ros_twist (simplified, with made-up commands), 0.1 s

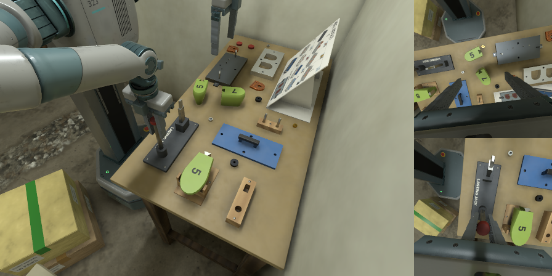R 421 -208 937, 1 4 -100, 100 2 1, 27. L 464 176 1069, 0 0 -100, 1 100 0, 128. Base. Camera 756 -548 1477, -27 57 -78, 89 46 3

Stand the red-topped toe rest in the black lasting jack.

right_twist: {linear: {x: 0.000, y: 0.007, z: -0.076}, angular: {x: 0.00, y: 0.00, z: 0.00}}
right_gripper: {position: 0.000}
left_twist: {linear: {x: 0.000, y: 0.000, z: 0.000}, angular: {x: 0.00, y: 0.00, z: 0.00}}
left_gripper: {position: 0.128}
cmd_vel: {linear: {x: 0.000, y: 0.000}, angular: {z: 0.00}}
